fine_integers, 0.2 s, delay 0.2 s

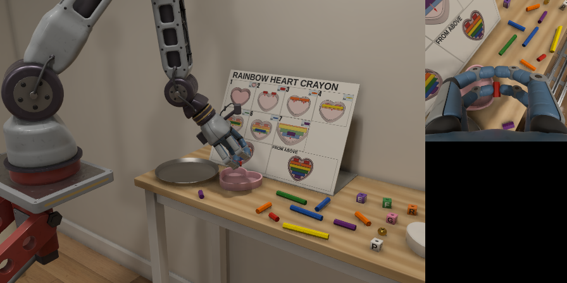R 663 -303 91, 34 -53 -78, -83 -55 1, 0, tips 18 -8 130, 18 5 130, -18 13 131, -18 -13 131. Base. Camera -235 -923 535, 73 59 -33, 62 -78 -3
66301,-30348,9120,23741,-12707,8364,0,1842,-826,13023,1842,472,13015,-1842,1315,13060,-1842,-1266,13067,0,0,0

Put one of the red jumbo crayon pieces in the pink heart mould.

68447,-29551,8427,20767,-15483,7826,0,1842,-692,12953,1842,238,12856,-1842,1022,12943,-1842,-971,12947,2,-19,-1
